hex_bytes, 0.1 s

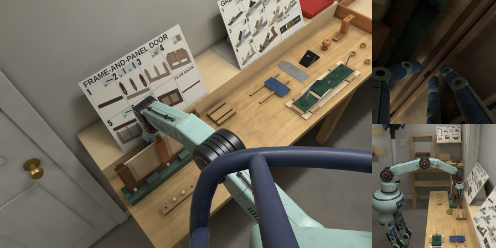R -205 994 581, -3 100 4, -72 -5 70, 28, tips 0 -31 145, 12 12 155, -16 8 156. Base. Camera 1890, -8 82 56, 100 10 0

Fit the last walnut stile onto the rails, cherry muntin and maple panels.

8007FF80C800800800CD0800800800800800800800800800800800800
